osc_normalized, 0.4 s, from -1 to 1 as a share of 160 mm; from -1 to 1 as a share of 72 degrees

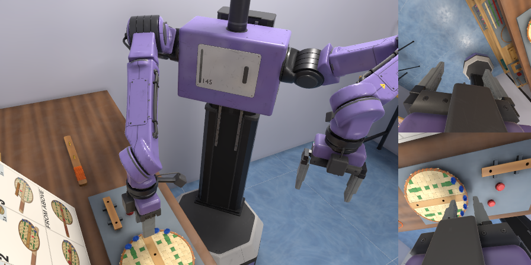R 596 -65 64, 0 0 -100, -68 -73 0, 40. L 478 317 225, 0 0 -100, 0 -100 0, 94. Base. Camera 1048 184 712, -79 -22 -58, -31 95 6

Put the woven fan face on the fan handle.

[-0.003, 0.003, -0.140, 0.000, 0.000, 0.000, 0.16, 0.000, 0.000, 0.000, 0.000, 0.000, 0.000, -1.00, 0.000, 0.000, 0.000]
